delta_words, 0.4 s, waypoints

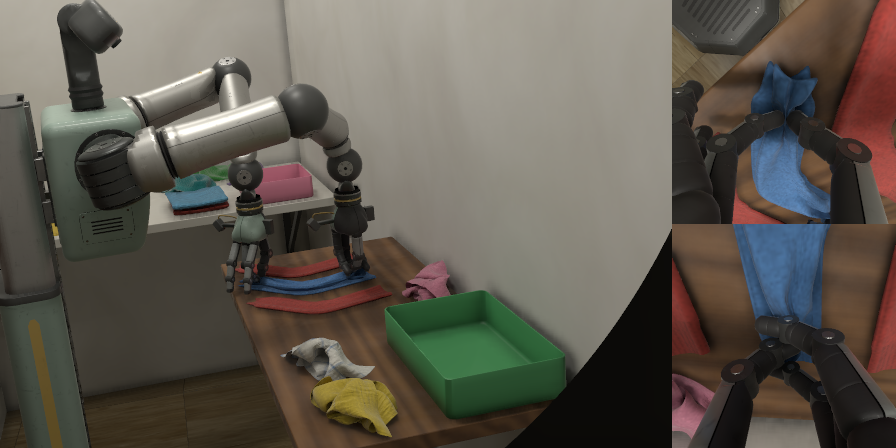R -21 655 1928, 0 100 0, -41 0 91, 0, tips 0 7 141, 23 -14 138, 0 19 152, -23 -15 138. L -237 659 1946, 0 100 -1, 47 1 88, 1, tips 0 12 144, 23 -77 145, 0 -7 144, -23 -78 145. Base. Camera 686, -3 27 96, 100 9 0

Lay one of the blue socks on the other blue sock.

R right 1 down 2 away 1 tipaway 0t500518485i500500500m500467486r500500500 L down 1 near 1 tipaway 0 close 1t500493497i500500500m500511495r500500500 B500500500
